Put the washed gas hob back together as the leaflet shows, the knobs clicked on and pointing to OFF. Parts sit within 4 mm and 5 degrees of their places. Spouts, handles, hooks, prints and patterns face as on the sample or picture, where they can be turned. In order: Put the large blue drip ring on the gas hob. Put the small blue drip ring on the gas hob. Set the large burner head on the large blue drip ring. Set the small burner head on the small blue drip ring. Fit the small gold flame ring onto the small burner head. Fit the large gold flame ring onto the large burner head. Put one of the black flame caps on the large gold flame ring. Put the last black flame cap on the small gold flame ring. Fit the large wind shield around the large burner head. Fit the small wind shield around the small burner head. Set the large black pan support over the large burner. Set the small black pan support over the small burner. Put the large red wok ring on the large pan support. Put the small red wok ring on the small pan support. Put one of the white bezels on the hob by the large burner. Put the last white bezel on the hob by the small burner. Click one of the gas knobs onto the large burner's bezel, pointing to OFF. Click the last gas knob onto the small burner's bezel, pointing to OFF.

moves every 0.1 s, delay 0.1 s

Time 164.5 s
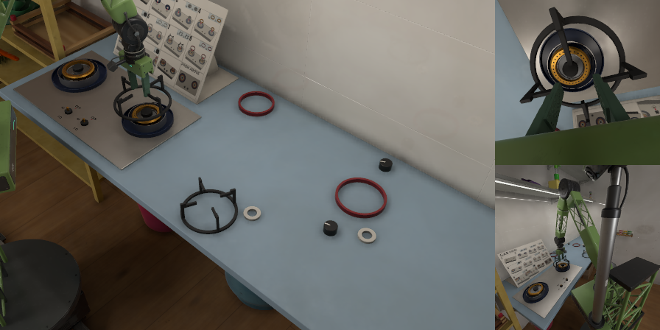C544 R412775615500600500424500566052e372605593

B504492539
B505491549
B506489558
B507487565
B507485571
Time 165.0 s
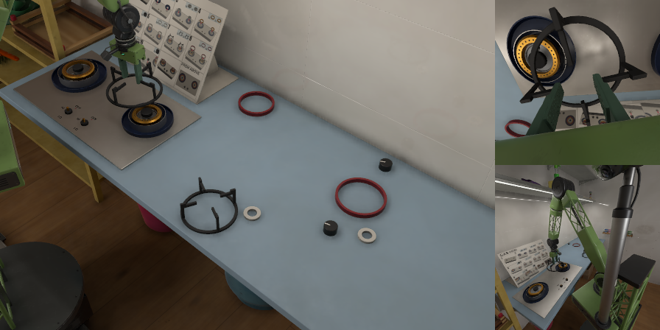C544 R401775634500600500414500551052e367605604

B505483575
B505482577
B505483577
B503483576
B501483573
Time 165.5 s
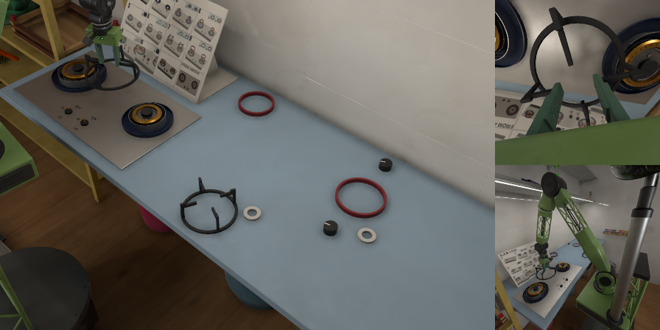C544 R376775658500600500403500525052e352605619

B501484569
B500486562
B499488554
B499490545
B499493534
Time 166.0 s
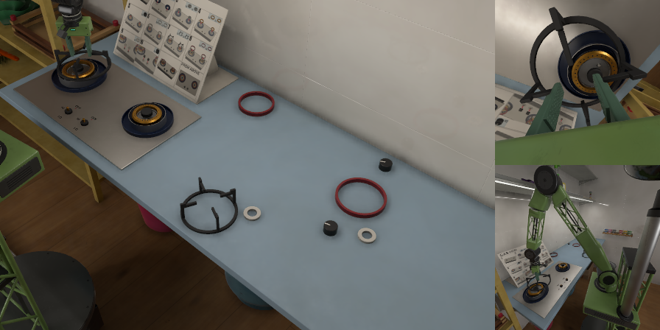C544 R349774670501600500400501501052e335605627

B499495523
B500498512
hold
hold
hold
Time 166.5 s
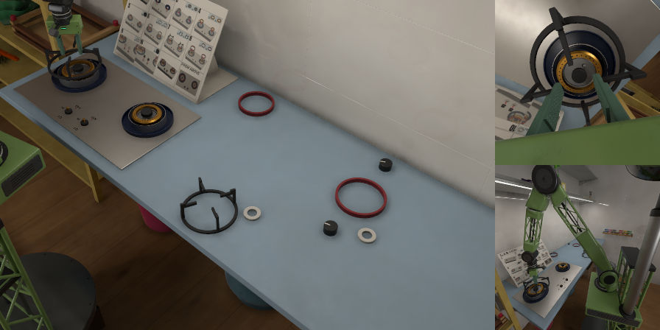C544 R342775672500600500400500495052e329605629

hold
hold
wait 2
R500501505
R499504510
R499514512
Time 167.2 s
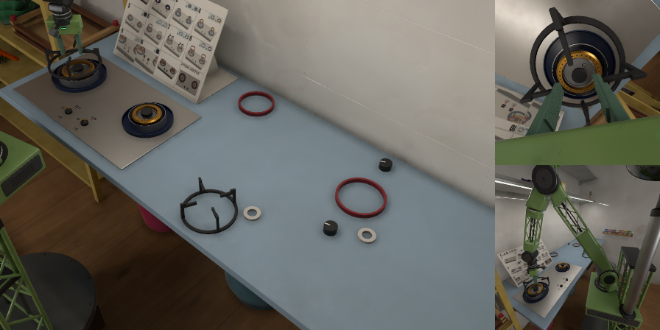C544 R342775673500600500400500495052e329605629

R499523510
R500526507500499500500
R500523502
R500517500
R500512500
